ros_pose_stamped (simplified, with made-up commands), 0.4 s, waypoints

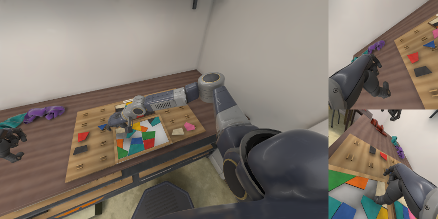R 481 111 884, 6 16 -99, 32 93 17, 49, tips 15 3 124, 15 91 125, 6 44 74, -10 41 66, -21 39 60. L 433 417 1010, 0 0 -100, -98 -19 0, 31, tips 16 -15 107, 16 -78 108, 6 -44 74, -10 -40 66, -21 -39 59. Base. Camera 106 -24 1420, 61 -22 -76, -34 -94 0
right_pose: {position: {x: 0.4809, y: 0.1112, z: 0.8838}, orientation: {x: 0.167, y: 0.982, z: 0.083, w: 0.015}}
right_gripper: {position: 0.0491}
right_thumb: {thumb_x: 0.0155, thumb_y: 0.0032, thumb_z: 0.1243}
right_index: {index_x: 0.0147, index_y: 0.0910, index_z: 0.1254}
right_middle: {middle_x: 0.0063, middle_y: 0.0435, middle_z: 0.0742}
right_ring: {ring_x: -0.0096, ring_y: 0.0406, ring_z: 0.0663}
right_little: {little_x: -0.0215, little_y: 0.0387, little_z: 0.0599}
left_pose: {position: {x: 0.4329, y: 0.4175, z: 1.0103}, orientation: {x: 0.773, y: -0.634, z: -0.001, w: 0.000}}
left_gripper: {position: 0.0307}
left_thumb: {thumb_x: 0.0156, thumb_y: -0.0155, thumb_z: 0.1074}
left_index: {index_x: 0.0157, index_y: -0.0785, index_z: 0.1083}
left_middle: {middle_x: 0.0062, middle_y: -0.0437, middle_z: 0.0742}
left_ring: {ring_x: -0.0097, ring_y: -0.0401, ring_z: 0.0661}
left_little: {little_x: -0.0214, little_y: -0.0390, little_z: 0.0593}
base: {forward: 0.0000, left: 0.0000, turn_left: 0.000}

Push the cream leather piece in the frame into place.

right_pose: {position: {x: 0.4797, y: 0.1064, z: 0.8841}, orientation: {x: 0.167, y: 0.982, z: 0.082, w: 0.015}}
right_gripper: {position: 0.0496}
right_thumb: {thumb_x: 0.0144, thumb_y: 0.0024, thumb_z: 0.1243}
right_middle: {middle_x: 0.0063, middle_y: 0.0435, middle_z: 0.0743}
right_ring: {ring_x: -0.0096, ring_y: 0.0406, ring_z: 0.0665}
right_little: {little_x: -0.0213, little_y: 0.0386, little_z: 0.0598}
left_pose: {position: {x: 0.4328, y: 0.4175, z: 1.0103}, orientation: {x: 0.773, y: -0.634, z: -0.001, w: 0.000}}
left_gripper: {position: 0.0308}
left_thumb: {thumb_x: 0.0148, thumb_y: -0.0152, thumb_z: 0.1075}
left_index: {index_x: 0.0153, index_y: -0.0784, index_z: 0.1083}
left_middle: {middle_x: 0.0062, middle_y: -0.0438, middle_z: 0.0737}
left_ring: {ring_x: -0.0097, ring_y: -0.0401, ring_z: 0.0662}
left_little: {little_x: -0.0212, little_y: -0.0390, little_z: 0.0594}
base: {forward: 0.0000, left: 0.0000, turn_left: 0.001}
